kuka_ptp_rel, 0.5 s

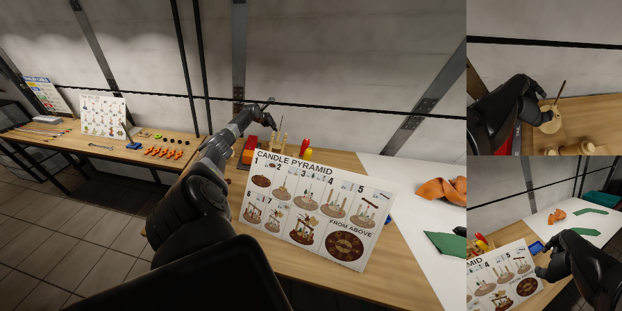R joints 73 22 -50 114 52 -85 89, 462 48 334, 0 64 -77, 100 -1 0, 21, tips 15 21 124, 15 72 126, 6 44 75, -10 40 66, -21 39 59. L joints 41 62 -7 44 67 -46 34, 542 727 162, 60 -32 -73, -47 -88 0, 20, tips 15 -22 125, 15 -71 126, 6 -44 74, -10 -40 66, -22 -39 60. Torso joints 340. Base. Head 68 39. Camera 30 83 603, 28 72 -63, 93 -37 -1

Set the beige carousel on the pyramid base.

R: PTP_REL {A1 -0.01, A2 0.05, A3 0.04, A4 0.06, A5 0.03, A6 -0.01, A7 -0.01}
R: GRIP(21.9)
L: PTP_REL {A1 2.78, A2 -4.05, A3 -1.19, A4 -5.09, A5 -1.28, A6 3.13, A7 -2.95}
L: GRIP(11.8)
L: SET_thumb({thumb_x -0.4, thumb_y -5.1, thumb_z 0.4})
L: SET_index({index_x 0.5, index_y 4.8, index_z -0.2})
